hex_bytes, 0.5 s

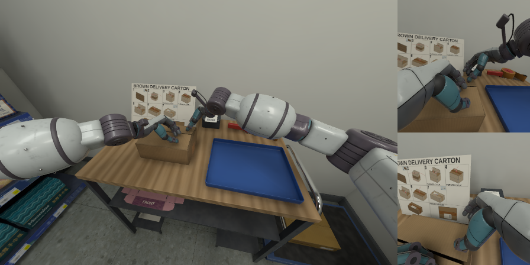R -42 407 597, -58 82 -1, 19 15 97, 74, tips 23 11 153, 30 105 155, 6 106 154. L -107 393 479, 64 76 11, -1 16 -99, 28, tips 21 -34 153, 30 -82 155, 6 -82 155. Base. Camera 537, 0 61 79, 100 0 0

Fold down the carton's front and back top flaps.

7A57EB8457FC7F47D45387EE8098028008008008008008007C95F789E8607FB84BBE48008008008008008007F480D7F8800800800
